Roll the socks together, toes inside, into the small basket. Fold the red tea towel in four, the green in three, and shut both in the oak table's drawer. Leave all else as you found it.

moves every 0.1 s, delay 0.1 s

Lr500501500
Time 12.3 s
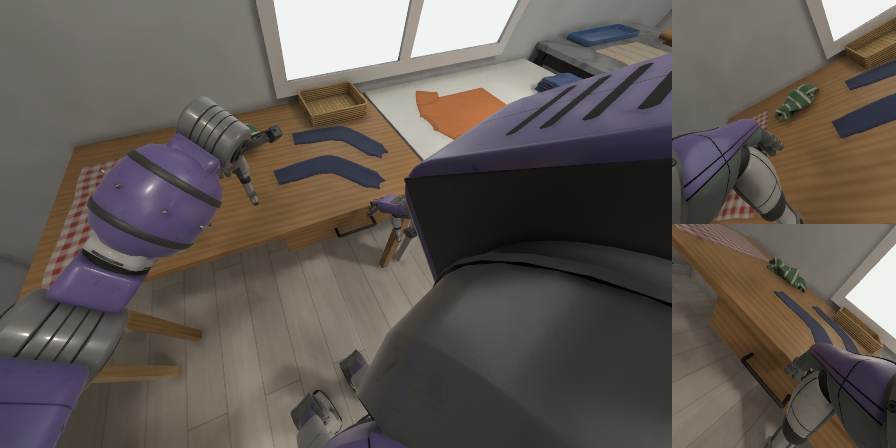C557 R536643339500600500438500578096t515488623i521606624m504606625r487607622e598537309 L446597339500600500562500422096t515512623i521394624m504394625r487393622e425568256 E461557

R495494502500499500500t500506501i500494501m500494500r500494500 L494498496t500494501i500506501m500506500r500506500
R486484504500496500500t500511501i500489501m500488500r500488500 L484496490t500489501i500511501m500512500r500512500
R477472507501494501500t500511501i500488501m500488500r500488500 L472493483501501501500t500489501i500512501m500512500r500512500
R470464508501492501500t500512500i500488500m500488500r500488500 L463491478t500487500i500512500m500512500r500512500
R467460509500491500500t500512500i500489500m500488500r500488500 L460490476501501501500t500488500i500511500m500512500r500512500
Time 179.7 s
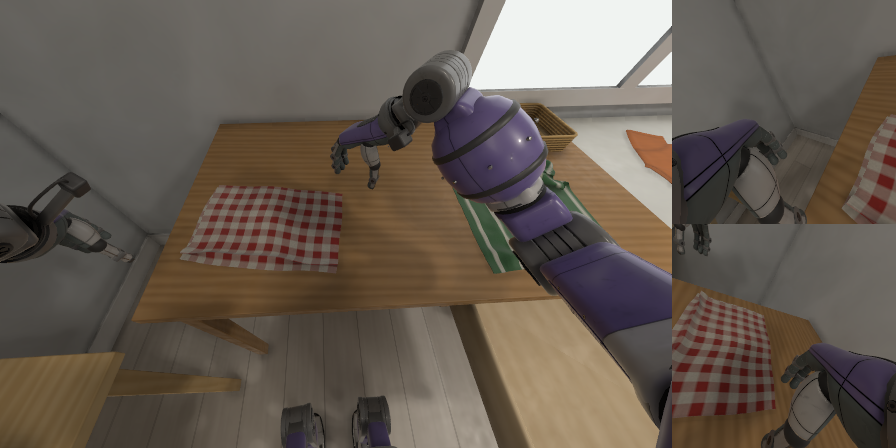C554 R510583341500600500421500561068t515505625i521588625m504588625r488589622e579571286 L399589302511598513586497449068t515495624i521412625m504412625r487411622e373533219 E494554

L522506504500497492500e502517511
L523504504499498493500e502514513
L524502506499500494500e502512515
L524500507499501495500e503510518
L524499507499501496500e503506520
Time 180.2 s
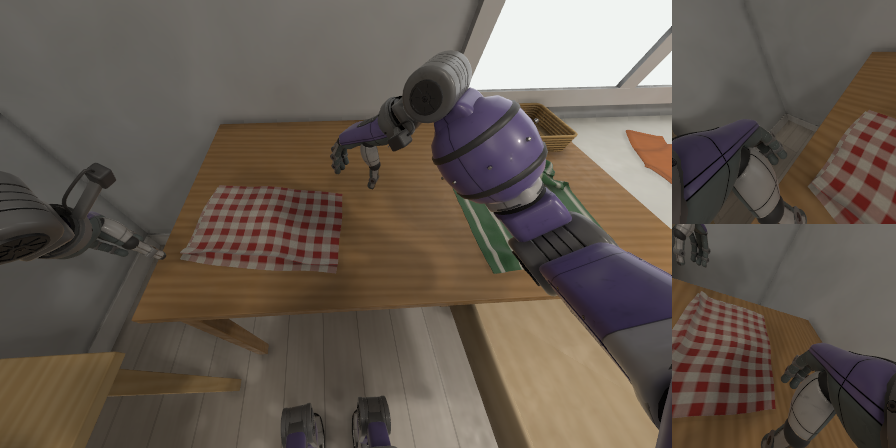C554 R510583341500600500421500561068t515505625i521588625m504588625r488589622e579571286 L411592304525596513588484454068t515495624i521412625m504412625r487411622e375542226 E494554

L523497507499502497500e503504520
L522496507500502498500e504503520
L520495507500502499500e504500520
L518495506499503500500e504497520
L516495505e504495519
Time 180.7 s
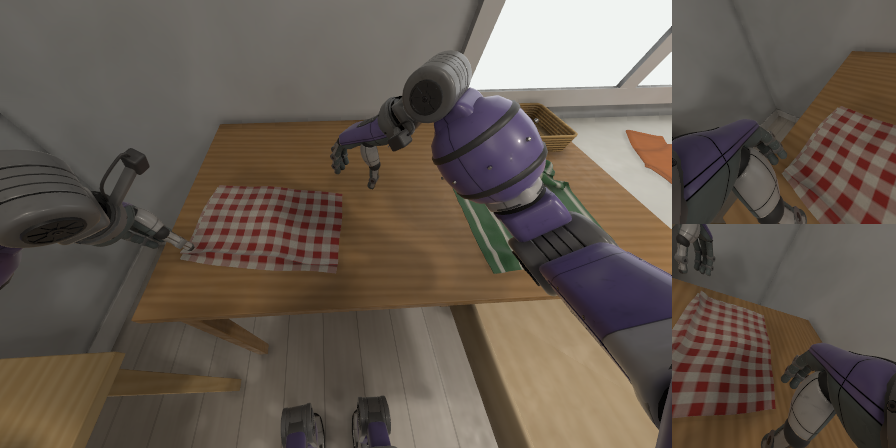C554 R510583341501600500421500561068t515505625i521588625m504588625r488589622e579571286 L424591307529595512585479452068t515495624i521412625m504412625r487411622e377544237 E494554

L514494504499502501500e504494518
L512494504500503502500e504494516
L511494503500503502500e503493514
L508494503500502502500e504493513
L506495502500501502500e504494511
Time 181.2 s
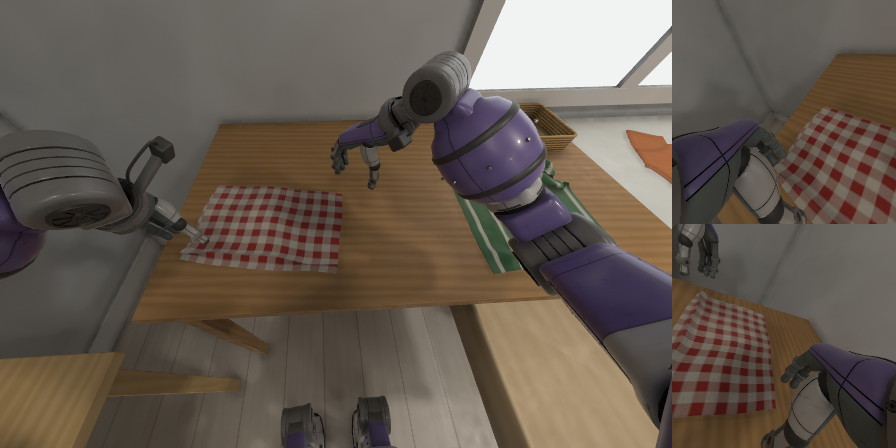C554 R510583341501600500421500561068t515505625i521588625m504588625r488589622e579571286 L431588309527596509583481448068t515495624i521412625m504412625r487411622e379541246 E494554

L504496502500501502500e503493509
L503497502500501502500e502494507
L502497501e503495506
L502498500500500501500
hold
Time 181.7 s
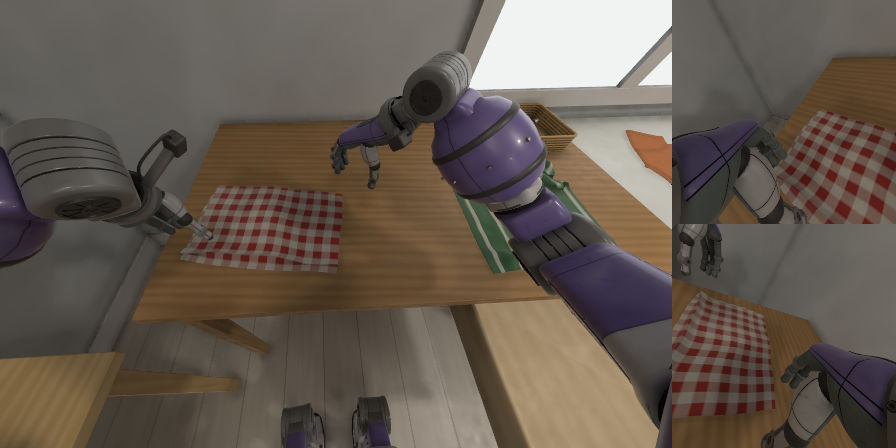C554 R510583341500600500421500561068t515505625i521588625m504588625r488589622e579571286 L433585310524597509583484447068t515495624i521412625m504412625r487411622e380538250 E494554

hold
hold
R489504503500496500500 L505504501499499501500
R476509507500492500500 L511508501498498503500
R464513511500489500500 L516512502498496505500
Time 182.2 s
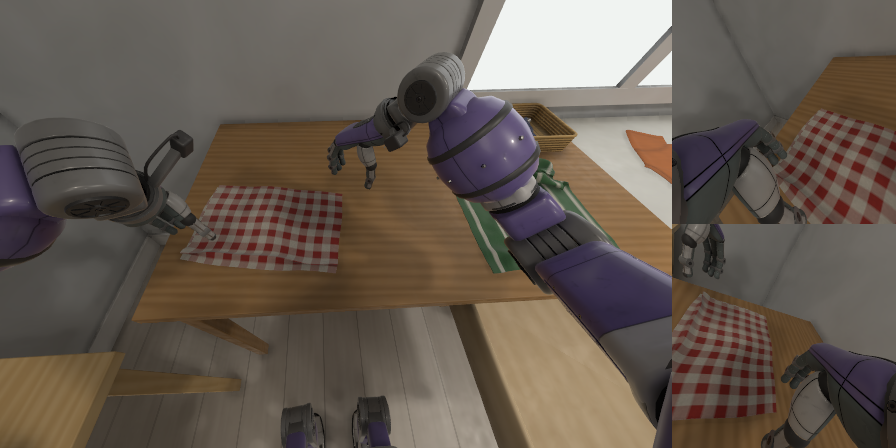C554 R507585342500600500418500558068t515505625i521588625m504588625r488589622e578572287 L435586310522597508584485448068t515495624i521412625m504412625r487411622e381538252 E494554

R458515513500487500500 L519513503498495506500
R455516513500486501500 L520515502497495506500e522506533
R455516513500486501500 L520515502497495506500e523500532
R456516513501486500500 L520514502497495505500e524498530
R454517513501485500500 L520514502497496505500e524498528
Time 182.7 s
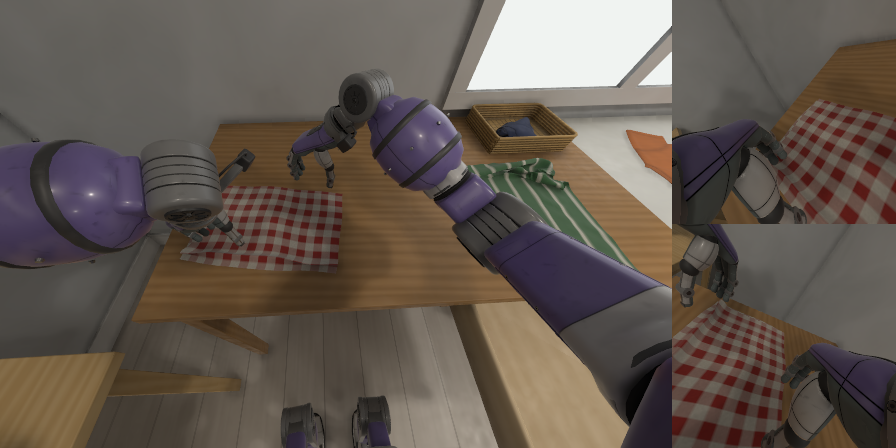C554 R484593349500600499407501536068t515505625i521588625m504588625r488589622e559570294 L445594311511599505589492456068t515495624i521412625m504412625r487411622e392542268 E494554

R455518513500485501500 L518514502497496505500e524498525
R456517513501486501500 L517515502498496505500e524498523
R463518510501489500500 L515517502498496504500e525497521
R473519507500492500500e466480503 L514519501498496504500e523498517
R485521504501495501500e480485502 L510520501e518499514
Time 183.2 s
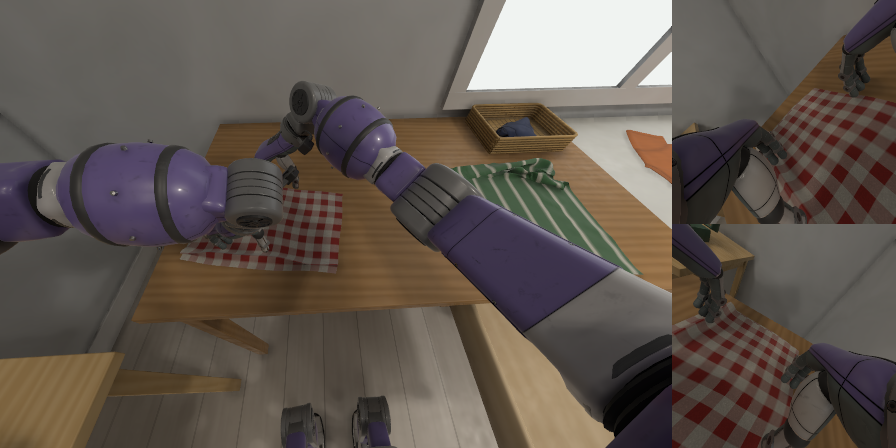C554 R463603355501600499401501512068t515505625i521588625m504588625r488589622e534561299 L454602312502600501593498463068t515495624i521412625m504412625r487411622e405541282 E494554

R495521503e491494500 L505522500499499501500e512499509
R499519501e495500499 L501519500e506502505
R499515500500500500500e496501499 L500515500
R499509500e498500500 L500509500
R500505500e499500500 L500506500
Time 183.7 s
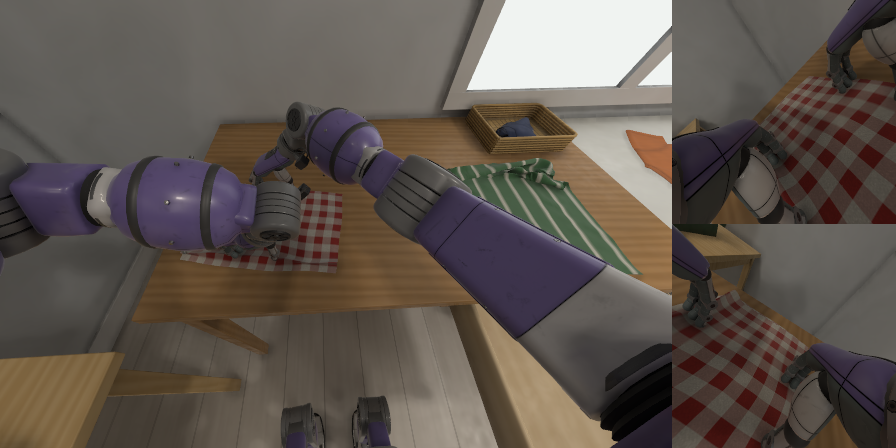C554 R460612357500600500400500509068t515505625i521588625m504588625r488589622e527557299 L456612312500600500594500465068t515495624i521412625m504412625r487411622e411541286 E494554

R501503500t500499500r500499500
Rt500504500i500497500m500498500r500494500
Rt501508500i500494500m500497500
Rt501510500m500497500
Rt501508500i500495500m500497500r500497500
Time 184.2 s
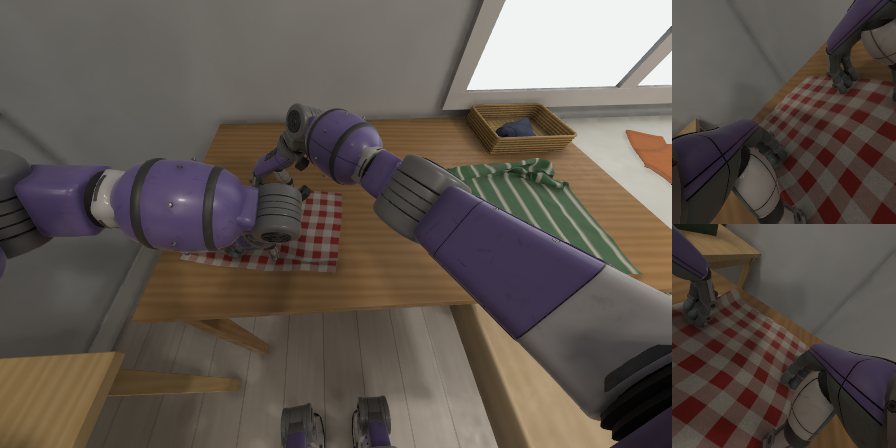C554 R460613357500600500400500509064t515507625i521585625m504587625r488584622e527557299 L455613312499600500594501465068t515495624i521412625m504412625r487411622e411542286 E494554

Rt500505500m500497500r500496500
Rm500496500r500495500 Lm500499501
Rt500502500i500498500r500496500 Lt500500501
Rt500504500i500497500m500497500r500497500 Lt500497501i500502500m500502501r500502500
Rt501515498i500491499m500494499r500498500 Lt500494500i500505500m500505500r500504500
